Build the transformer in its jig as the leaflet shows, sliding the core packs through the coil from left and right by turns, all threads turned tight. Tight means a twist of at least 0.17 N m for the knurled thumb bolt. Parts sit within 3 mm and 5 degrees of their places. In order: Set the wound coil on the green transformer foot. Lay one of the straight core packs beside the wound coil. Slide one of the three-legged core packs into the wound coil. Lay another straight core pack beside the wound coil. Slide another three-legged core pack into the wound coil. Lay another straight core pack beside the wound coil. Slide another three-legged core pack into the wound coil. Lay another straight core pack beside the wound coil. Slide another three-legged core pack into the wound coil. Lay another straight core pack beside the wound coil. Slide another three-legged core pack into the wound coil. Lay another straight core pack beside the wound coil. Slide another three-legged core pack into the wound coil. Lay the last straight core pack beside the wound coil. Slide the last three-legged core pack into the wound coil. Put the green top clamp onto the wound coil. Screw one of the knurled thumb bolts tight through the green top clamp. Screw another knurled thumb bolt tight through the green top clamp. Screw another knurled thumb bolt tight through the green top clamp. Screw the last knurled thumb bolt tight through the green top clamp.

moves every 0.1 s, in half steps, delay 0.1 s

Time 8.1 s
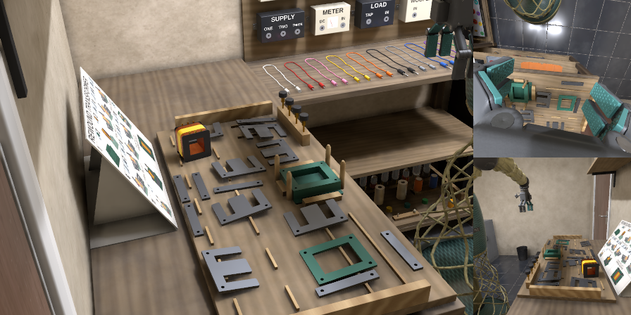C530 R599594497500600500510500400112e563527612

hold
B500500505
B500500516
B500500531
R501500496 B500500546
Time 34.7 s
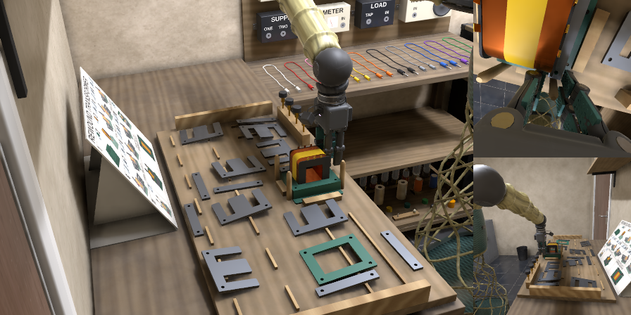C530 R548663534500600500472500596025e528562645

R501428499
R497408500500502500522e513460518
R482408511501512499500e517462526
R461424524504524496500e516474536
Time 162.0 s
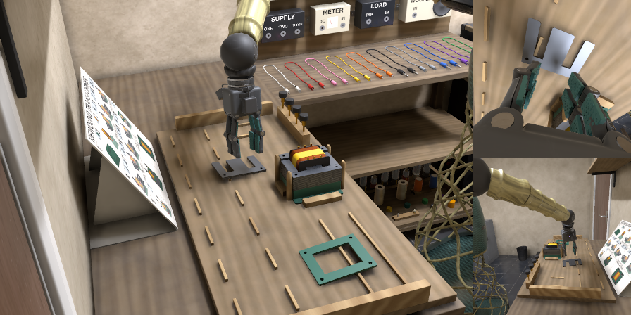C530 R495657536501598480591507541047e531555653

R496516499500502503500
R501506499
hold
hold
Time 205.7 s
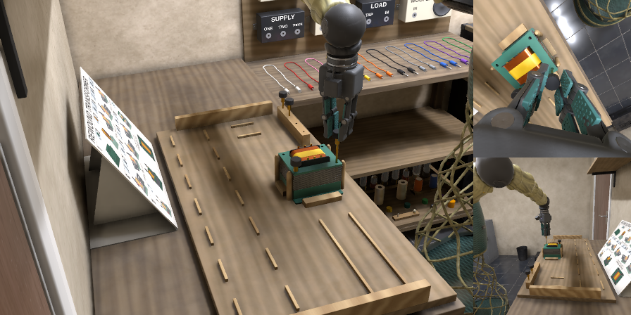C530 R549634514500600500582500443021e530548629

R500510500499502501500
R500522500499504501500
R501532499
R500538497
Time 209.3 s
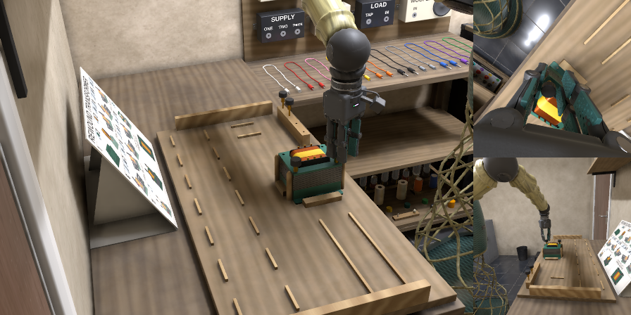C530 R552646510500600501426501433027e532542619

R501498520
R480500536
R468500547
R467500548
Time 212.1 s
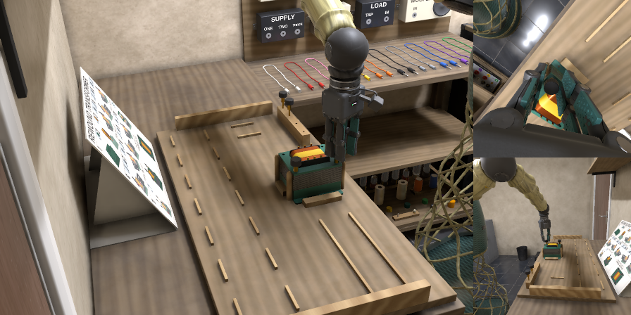C530 R550646514500600499426499433028e532543622

R473500529
R483500506
R502500480
R523502464
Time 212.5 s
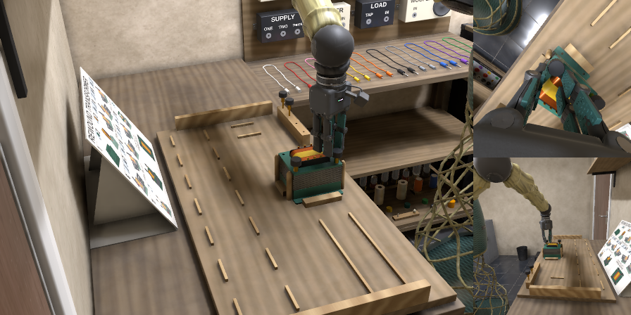C530 R545646517501600500425500433028e532544627

R534500455
R535500453
R530500471
R521500495
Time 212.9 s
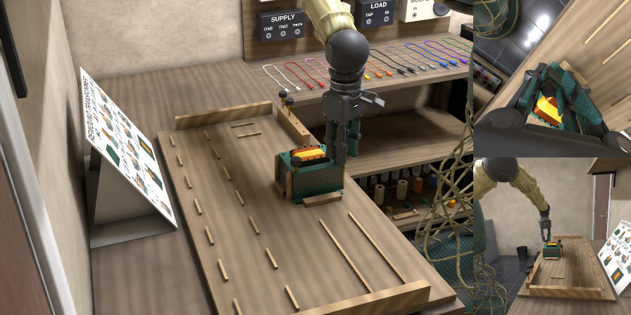C530 R552646510501600501425501433027e532542619

R501500520
R480500536
R477500531
R486500515501500499484
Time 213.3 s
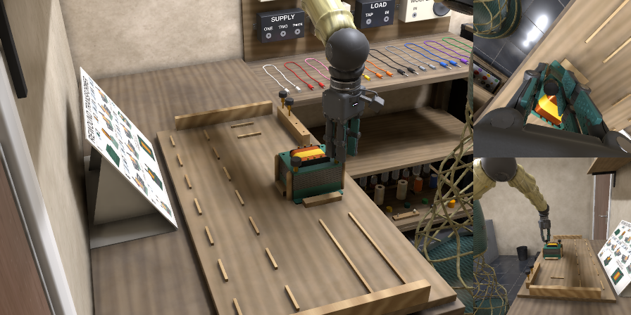C530 R550646513500600499426499433028e532542622

R494500503503502500500
hold
hold
R501500501500502500500
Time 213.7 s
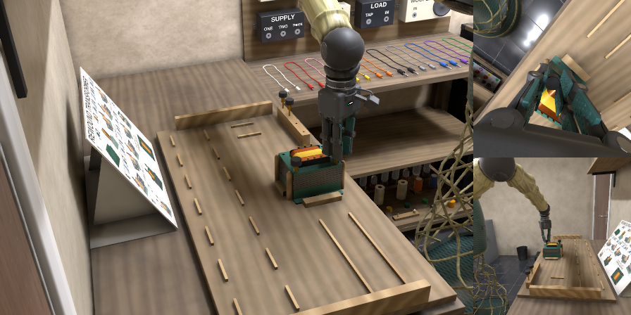C530 R549646514500600500425500434021e532542624

R501500501500534500500
R503500500500576500500
R503500500500598500500e507482493
R503500500500602500500
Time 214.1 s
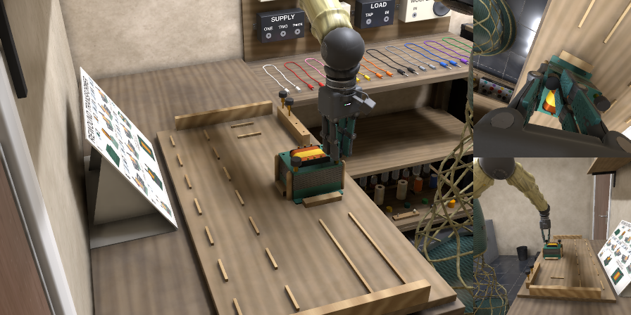C530 R549646514500600500406500465021e533540623

R503500500500604500500
R503500500500604500500
R503500500500606500500
R503500500501610499500
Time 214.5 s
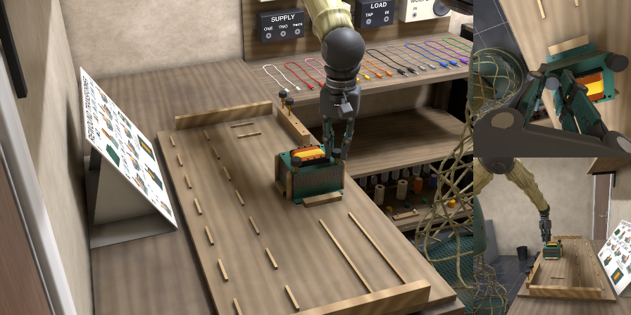C530 R549646514500600500413500549022e536533620

R503500500500608500500
R503500500500582500500
R503498500500546500500
R503498500500522500500
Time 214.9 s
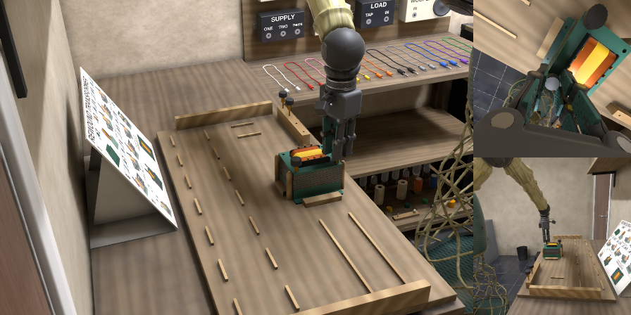C530 R549647514500600500452500588022e538529617

hold
hold
R501500499500542500500
R501500499499582499500
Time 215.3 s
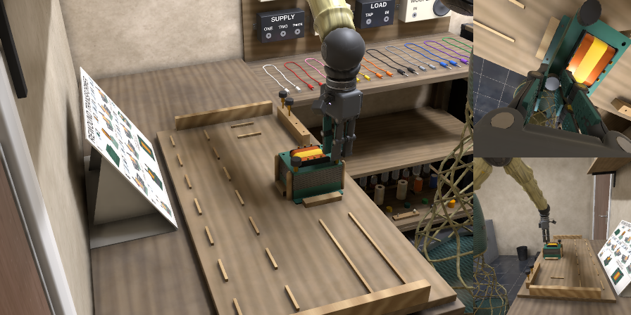C530 R549647514500600500460500592021e539528617

R501498499500596500500
R501498499500588500514
R501498499500556500500
hold
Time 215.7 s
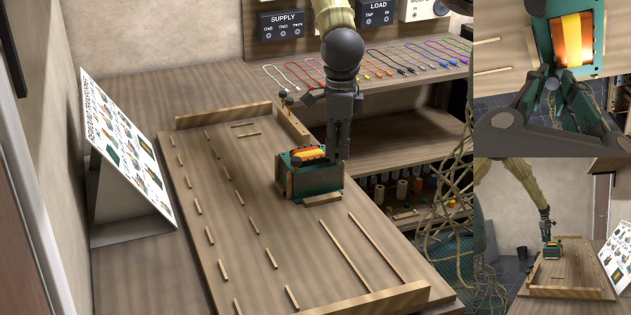C530 R549647514500600500524500597028e543521613

hold
R500500500500500500500
hold
hold
R500482500500488500500
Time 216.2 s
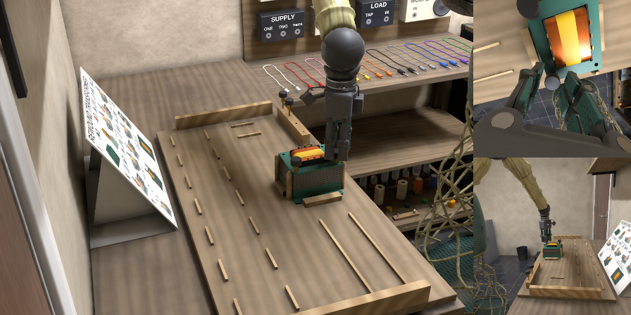C530 R549646514500600500527500596036e544520612

R500466506500472500500
R493466534500454500500
R484476567500440500500
R478492589500434500500
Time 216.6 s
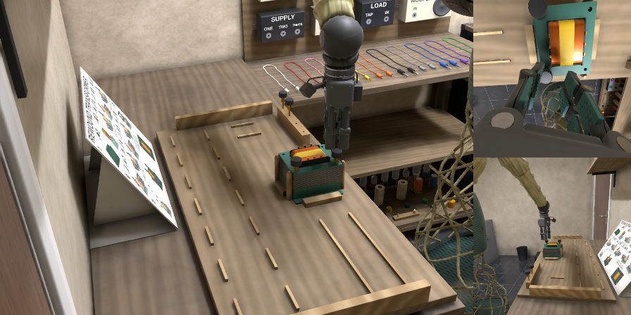C530 R548641519500600500502500600036e543520619

R477502596500432500500
R478508597501430501500
R478508597503430500500
R477508599503430500500
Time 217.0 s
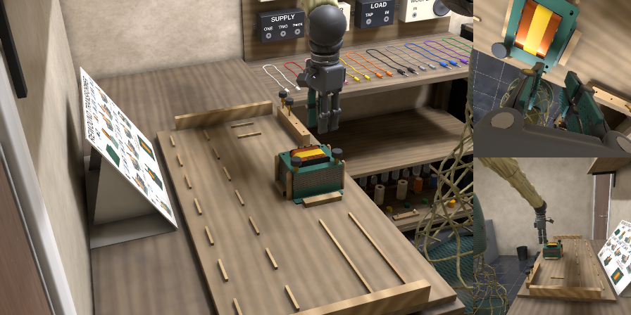C530 R543641539500600499451501587036e541526643

R476508600500430500500e509548617
R477508599500430500500e516548615
R477510599503430500500e521548610
R477508596503430500500
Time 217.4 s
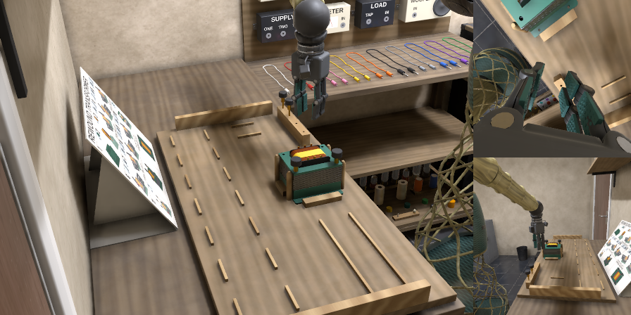C530 R538643561500600499414501550036e543536669

R477508596501430501500
R476508597501432501500
R478508597503432500500
R479506587503438500500
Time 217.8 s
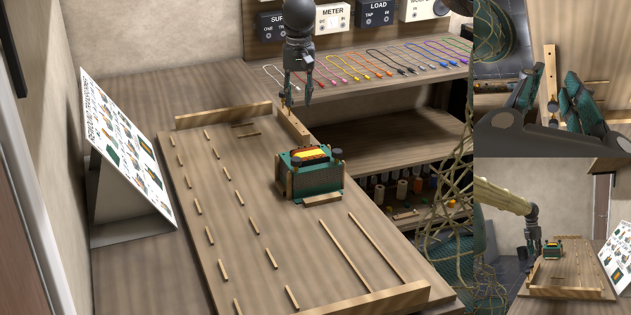C530 R532645585501600499400500493036e553550698

R483506574501446501500
R486504550501462501500
R493502531503476500500
R495500514
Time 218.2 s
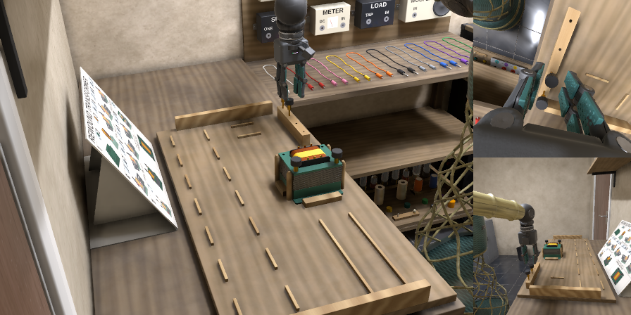C530 R529646597500600499406500465036e559558709

hold
R500500500
hold
hold
R500498497
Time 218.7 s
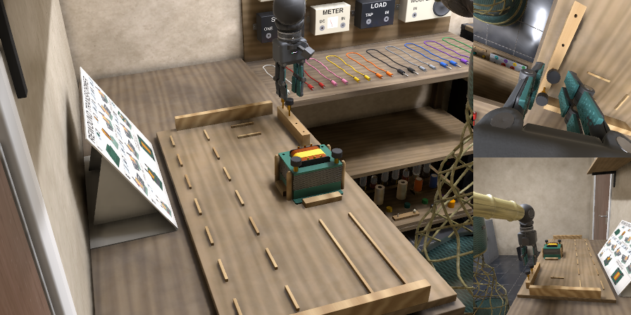C530 R529646598501600500407500463036e561560711

R500504497
R498516496500498500500
R498524496
R500522497
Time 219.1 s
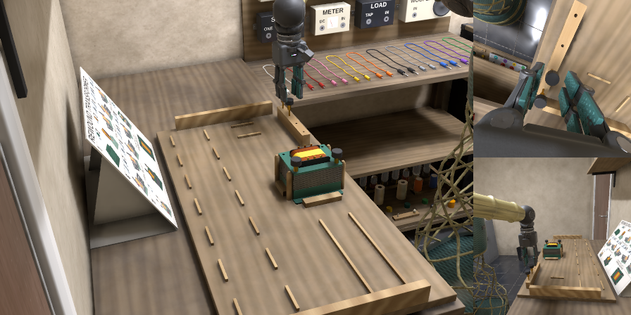C530 R528649598501600500408501462036e560559710

R501516499
hold
hold
R500498500500500500476
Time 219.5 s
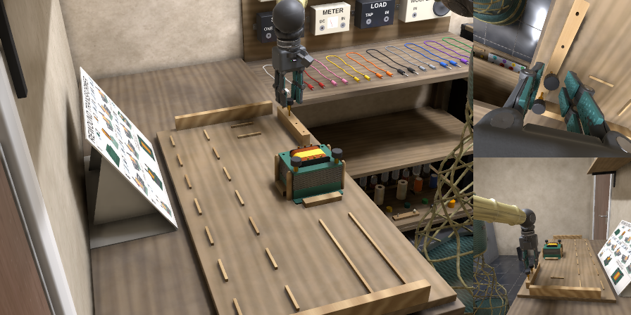C530 R528651598501600500408501462036e559560709

hold
hold
hold
hold
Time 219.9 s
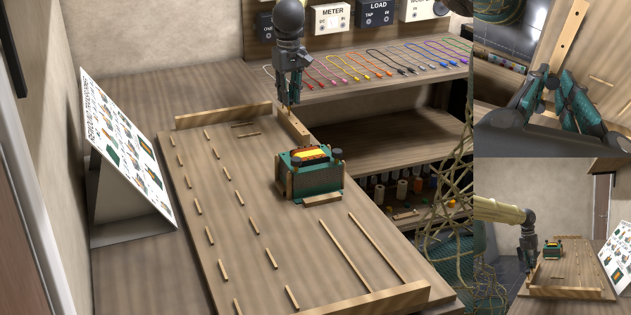C530 R528651598501600500408501462021e559560709

hold
R501486499
R501470499
R503454500
R503448497500498500500
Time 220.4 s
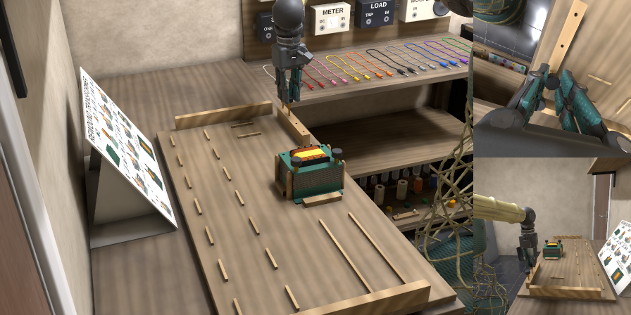C530 R528648598501600500408501462021e560559709

R499454486501486501500
R496466466501472501500e482474470
R492474438500452500500
R488476413500434500500
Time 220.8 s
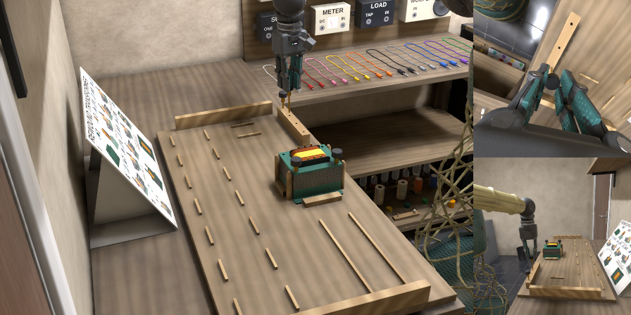C530 R528639595500600500412500452021e559555707

R486478400500426500500
R489484397500424500500
R489484394499424499500
R487484393497424500500
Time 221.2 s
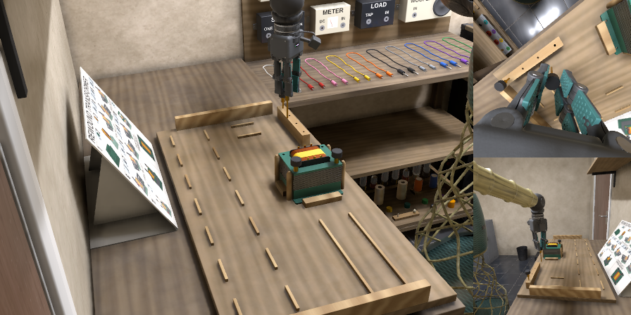C530 R525635574500600501449501414021e549543687

R486484392497422500500
R487486393499422501500
R487486393499424501500
R487486396497426500500
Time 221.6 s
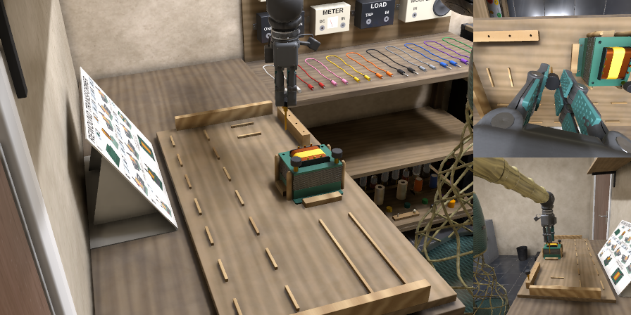C530 R522631548500600501512501401021e539538659

R488486407497430500500
R488488418499438501500
R492490441499456501500
R497494462499474501500
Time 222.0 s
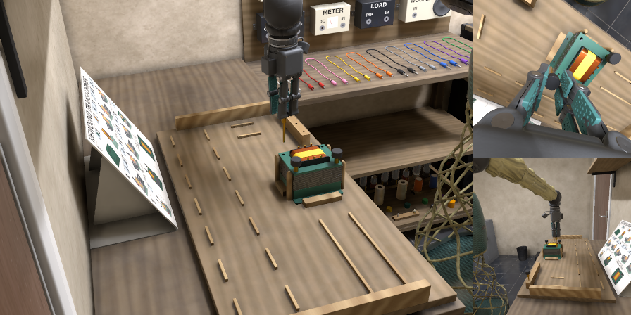C530 R520629531500600500554500416021e535538645

R499496483499488501500
R498498496500496500500
hold
hold
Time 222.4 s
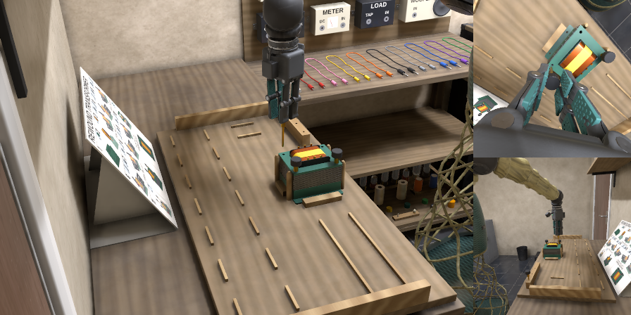C530 R519628526500600500564500423021e534539640

R501508499500502500500
R504518498500504500500
R503522497
R500520500
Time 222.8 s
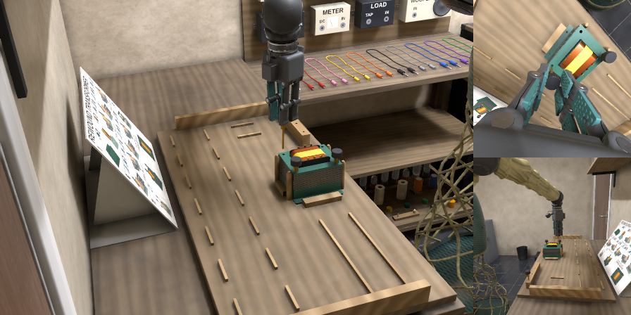C530 R519630525500600500563500423021e534539640

R501518501
R501514501
R501508499
hold
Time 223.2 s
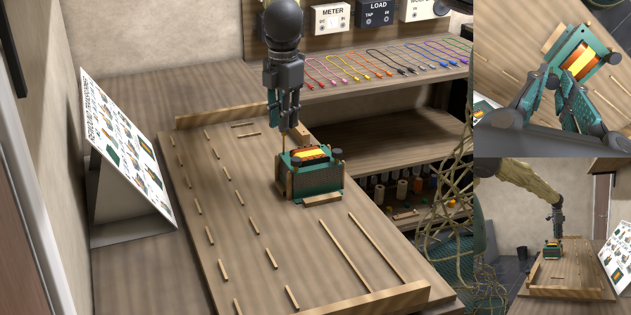C530 R519634525500600500563500422021e533541639

hold
hold
R500510500500502500500
R500524500500504500500
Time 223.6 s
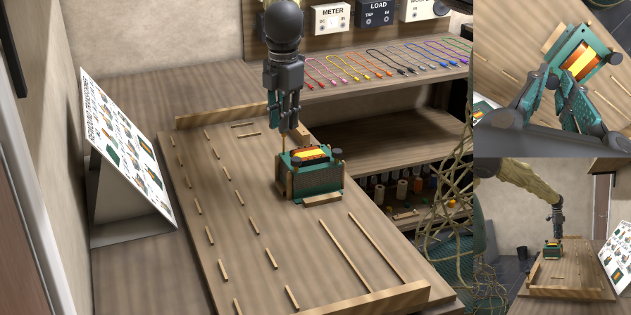C530 R519635525500600500563500422021e533542639

R500534500
R500536500
R500534500
R500528500
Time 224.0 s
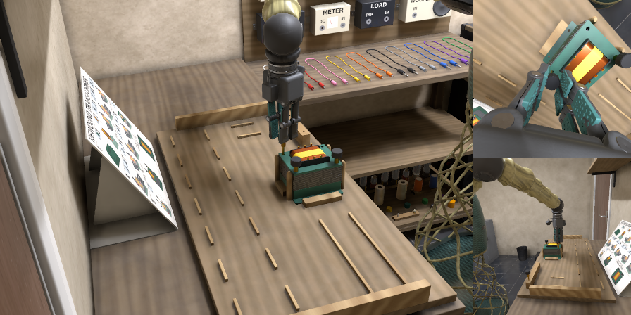C530 R519643526500600500562500421021e532545638

R500520500
R500514500499506501500
R500508500499542501500
R501502499500582500500
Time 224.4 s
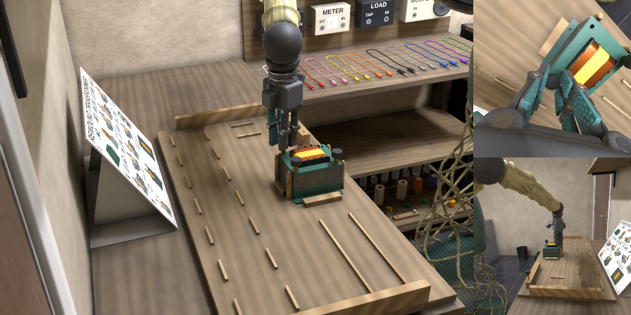C530 R519646526500600500557499418021e531546638

R501502499500600500500
R501502499500600500500
R501502499500602500500
R501502499500606500500
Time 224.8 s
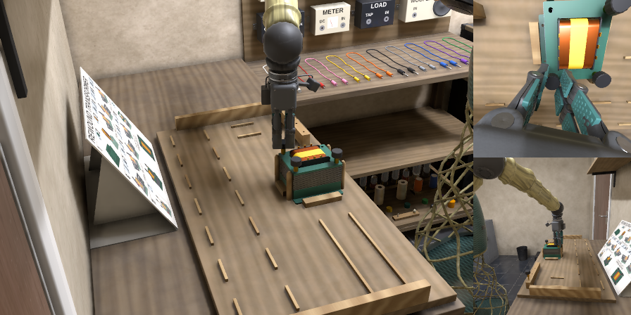C530 R519646526500600500487500401021e533542636

R501502499500606500500
R501502499500606500500
R501502499500600500500
R501502499500562500500
